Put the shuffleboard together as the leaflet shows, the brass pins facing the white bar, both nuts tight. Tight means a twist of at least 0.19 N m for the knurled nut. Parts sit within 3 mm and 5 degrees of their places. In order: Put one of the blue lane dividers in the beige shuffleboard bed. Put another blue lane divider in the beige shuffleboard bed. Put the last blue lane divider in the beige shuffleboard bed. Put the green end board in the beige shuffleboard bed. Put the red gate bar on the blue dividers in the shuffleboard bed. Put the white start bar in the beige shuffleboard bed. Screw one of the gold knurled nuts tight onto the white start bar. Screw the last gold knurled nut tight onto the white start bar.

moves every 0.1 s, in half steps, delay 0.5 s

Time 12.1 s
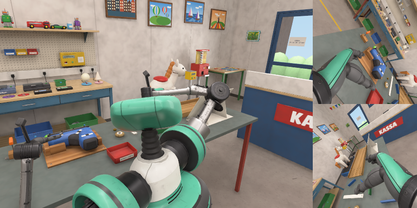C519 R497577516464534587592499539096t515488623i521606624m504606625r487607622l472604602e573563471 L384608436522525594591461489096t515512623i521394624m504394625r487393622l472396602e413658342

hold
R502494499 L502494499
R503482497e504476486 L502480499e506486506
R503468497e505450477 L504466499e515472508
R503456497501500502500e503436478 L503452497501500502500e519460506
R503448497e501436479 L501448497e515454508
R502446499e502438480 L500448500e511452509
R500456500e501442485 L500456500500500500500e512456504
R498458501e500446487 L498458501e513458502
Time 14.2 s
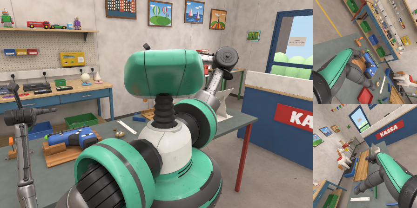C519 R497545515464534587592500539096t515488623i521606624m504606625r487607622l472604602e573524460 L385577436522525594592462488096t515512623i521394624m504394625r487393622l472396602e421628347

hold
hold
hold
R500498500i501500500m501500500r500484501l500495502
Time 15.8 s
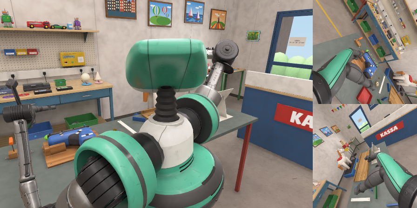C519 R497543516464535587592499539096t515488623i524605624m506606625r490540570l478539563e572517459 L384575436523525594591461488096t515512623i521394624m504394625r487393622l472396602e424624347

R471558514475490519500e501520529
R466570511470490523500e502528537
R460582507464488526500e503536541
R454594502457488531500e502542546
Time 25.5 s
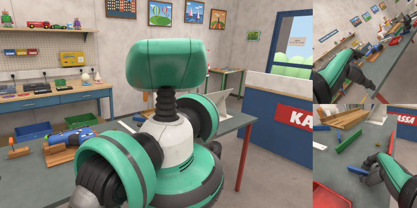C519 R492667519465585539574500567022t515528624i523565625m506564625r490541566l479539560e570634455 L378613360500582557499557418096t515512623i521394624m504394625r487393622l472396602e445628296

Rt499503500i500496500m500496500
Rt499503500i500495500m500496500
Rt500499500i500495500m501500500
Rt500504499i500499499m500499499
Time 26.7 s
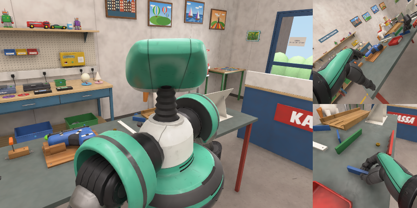C519 R492667519465585539574500567006t515535624i524556625m506556625r490541564l479539558e570634455 L378613360500582557499557418096t515512623i521394624m504394625r487393622l472396602e445628296

Rr500501497l500501498
R500498500
R500484500
R500468500r499501498l500501498
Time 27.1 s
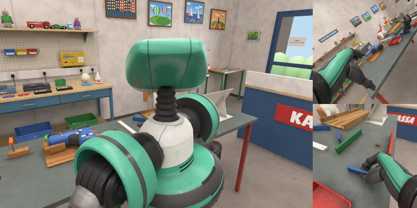C519 R492667519465585539574500567006t515535624i524556625m507556625r490541561l479540555e570634455 L378613360500582557499557418096t515512623i521394624m504394625r487393622l472396602e445628296

R493454498499496498500
R484450497499490496500
R476452497498480492500e494486532
R470458497496472489500
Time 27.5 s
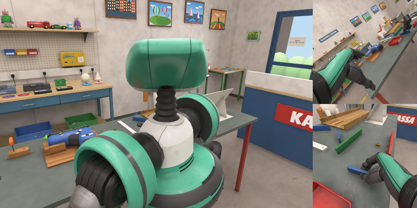C519 R492667519465585539574500567006t515535624i524556625m507556625r491541558l479540553e570634455 L378613360500582557499557418096t515512623i521394624m504394625r487393622l472396602e445628296

R467466496496468489500
R467468496496466489500
R467470496497466490500
R467474496497466490500
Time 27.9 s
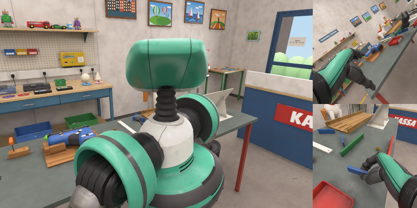C519 R490658519465586538572499569006t515535624i524556625m507556625r490542556l478541551e568633458 L379613360500582557499557418096t515512623i521394624m504394625r487393622l472396602e445628296

R467476496498466492500
R467476496496466495500e498480526
R465474497496466495500e496478527
R465474495496466495500
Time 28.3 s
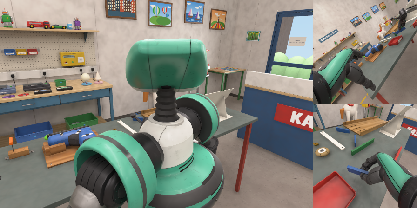C519 R482650517465590526551496586006t515535624i524556625m507556625r490542556l478541551e567630465 L378613360500582557499557418096t515512623i521394624m504394625r487393622l472396602e445628296

R465474495495466497500
R465476495496468499500
R467476496497472499500
R470478497497478499500
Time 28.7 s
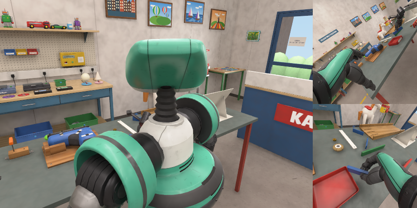C519 R475645516465593514528496596006t515535624i524556625m507556625r490542556l478541551e566626470 L378613360500582557499557418096t515512623i521394624m504394625r487393622l472396602e445628296

R473482496498486501500
R477484495t502511496m499494498r500501500
R487490498
hold
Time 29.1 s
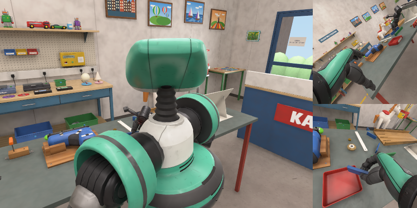C519 R467640515466594503504499600006t515535624i524556625m507556625r490542556l478541551e564623475 L379613360500582557499557418096t515512623i521394624m504394625r487393622l472396602e445628296

hold
R502500499
hold
L500500500
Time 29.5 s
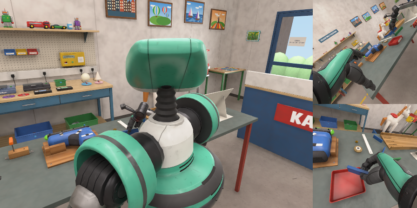C519 R462636514466594499495500600006t515535624i524556625m507556625r490542556l478541551e559622477 L378613360500582557499557418096t515512623i521394624m504394625r487393622l472396602e445628296

hold
B499499500
B498497500
B497495501
B497493501
B496492501
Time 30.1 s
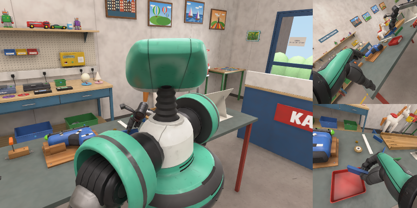C519 R462636514466594499495500600005t516535624i524556625m506555625r490543556l478541551e559622477 L378613360500582557499557418096t515512623i521394624m504394625r487393622l472396602e445628296

B494490502
B493489502
B493487502
B492486502
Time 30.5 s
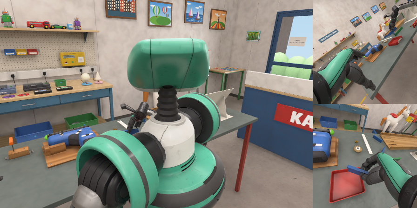C519 R463636514466594499495500600005t516535624i524556625m506555625r490543556l478541551e560622478 L380614361500582557500557418096t515512623i521394624m504394625r487393622l472396602e447628296

B491484502
B490482503
B489481503
B488480503
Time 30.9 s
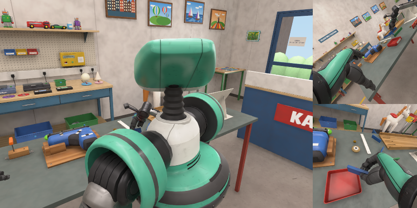C519 R467636516466594498495500600005t516535624i524556625m506555625r490543556l478541551e564622480 L385613362500582557500557418096t515512623i521394624m504394625r487393622l472396602e451628298

B488478503
B487476504
B486475504
B485473504
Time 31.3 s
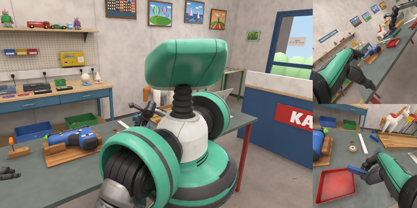C519 R473636519466594498494500600005t516535624i524556625m506555625r490543556l478541551e570622484 L392614365500582557501557418096t515512623i521394624m504394625r487393622l472396602e459628301

B484472504
B484471505
B483469505
B482468505
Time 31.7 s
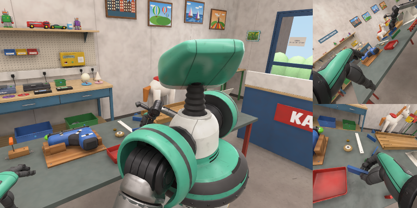C519 R482636524466594498493500600005t516535624i524556625m506555625r490543556l478541551e579622489 L403614369499582557502557418096t515512623i521394624m504394625r487393622l472396602e470628305

B481467505
B481466505
B480464505
B480463505
